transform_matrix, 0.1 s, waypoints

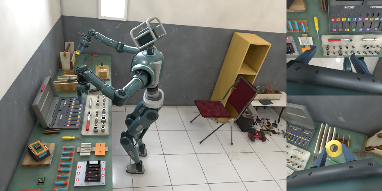R 685 -207 316, 43 44 -79, 72 -70 1, 47. L 415 421 273, 0 -1 -100, 1 -100 1, 110. Base. Camera -45 1578 1143, 4 -83 -56, -99 -12 11
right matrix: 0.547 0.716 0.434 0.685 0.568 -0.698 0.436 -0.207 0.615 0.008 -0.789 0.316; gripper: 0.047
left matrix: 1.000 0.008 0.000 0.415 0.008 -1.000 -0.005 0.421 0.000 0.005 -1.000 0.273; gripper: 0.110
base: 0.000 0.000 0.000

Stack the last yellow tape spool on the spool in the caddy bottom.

right matrix: 0.551 0.716 0.429 0.676 0.565 -0.698 0.439 -0.231 0.614 0.001 -0.789 0.312; gripper: 0.043
left matrix: 1.000 0.000 0.000 0.415 0.000 -1.000 0.000 0.420 0.000 0.000 -1.000 0.272
base: 0.000 -0.001 -0.001
